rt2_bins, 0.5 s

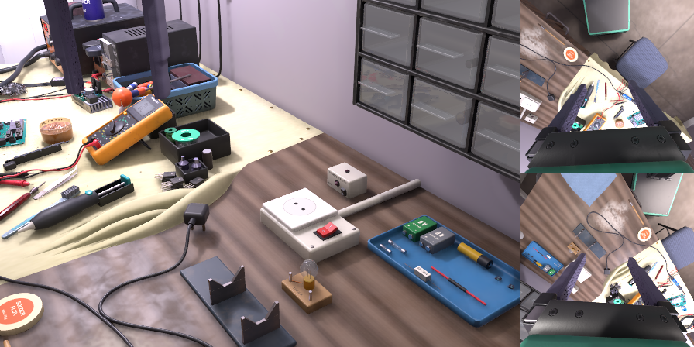R 361 -402 320, 0 0 -100, 0 100 0, 80. L 389 -33 328, 0 0 -100, 0 100 0, 80. Camera -117 -663 509, 84 22 -49, 23 -97 -4

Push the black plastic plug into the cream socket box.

0 128 128 87 128 128 128 0 128 128 87 128 128 128 0
